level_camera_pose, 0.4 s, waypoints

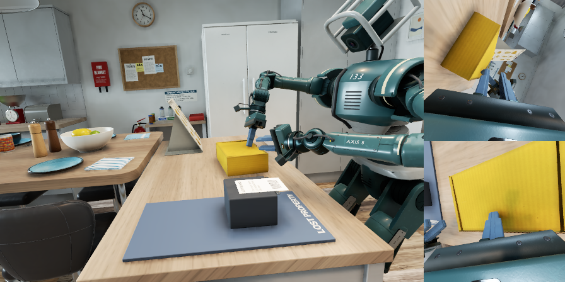R 139 243 949, -30 89 -35, -21 29 93, 0. L 161 210 811, -60 18 78, -29 -96 -1, 22. Base. Camera 328, -1 23 97, 100 6 0
R535561487470589465479529593000 L540552453440518578471404499022 B500500500

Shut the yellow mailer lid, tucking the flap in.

R535562488470589466479529593000 L540552453440518578470404499022
